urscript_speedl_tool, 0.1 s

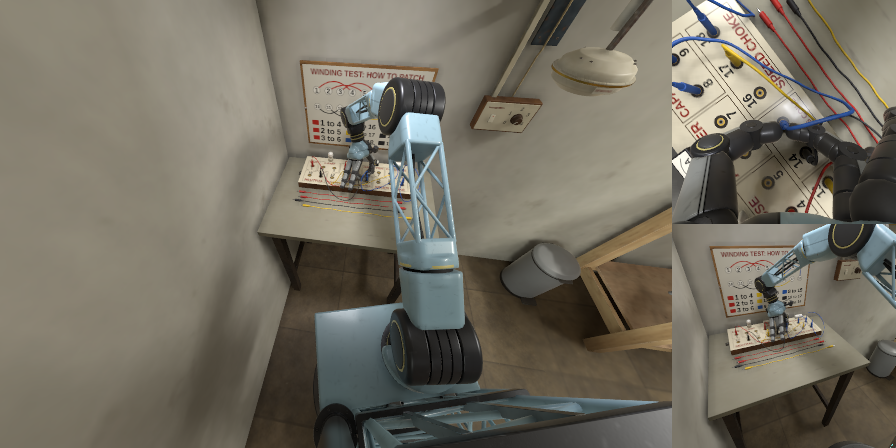R 143 731 804, 27 90 -35, -75 -3 -66, 3, tips 0 -14 158, 30 125 156, 0 12 161, -30 123 159. Base. Camera 787, 0 81 59, 100 0 0

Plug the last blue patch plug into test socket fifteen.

speedl(in_tool([0.000, 0.000, 0.000, 0.00, 0.00, 0.00]), a=5)
rq_move(227)
set_thumb([0.000, -0.031, 0.000])
set_index([0.000, 0.000, 0.000])
set_middle([0.000, 0.029, 0.000])
set_ring([0.000, 0.000, 0.000])
set_base([0.000, 0.000, 0.00])
